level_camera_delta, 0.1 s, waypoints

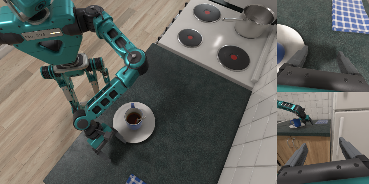R -647 672 146, 90 12 -41, -39 -13 -91, 94. L -90 738 83, 53 74 -41, -62 0 -79, 86. Camera 775, 1 90 44, 100 -1 0

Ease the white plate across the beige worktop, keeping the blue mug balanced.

R500500500 L505515510500497500501
